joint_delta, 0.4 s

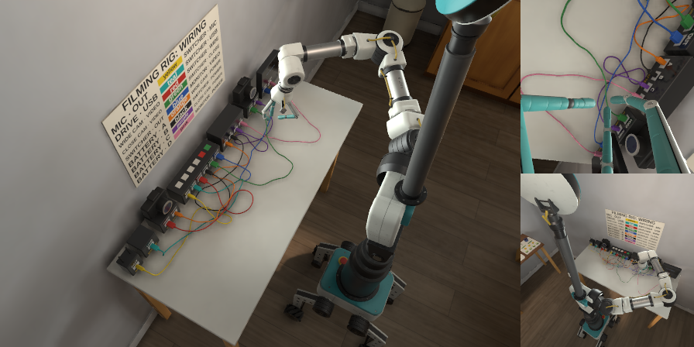R joints 123 58 -111 101 -86 78 -138, 597 -263 124, 24 0 -97, 97 -2 24, 24, tips 0 -29 167, 11 7 200, -11 7 199. Torso joints 246. Base. Camera 139 686 1367, 25 -47 -85, -88 -48 0

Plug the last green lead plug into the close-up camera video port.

R528473527568551558577499t500500500i500500500m501499500 B500500500
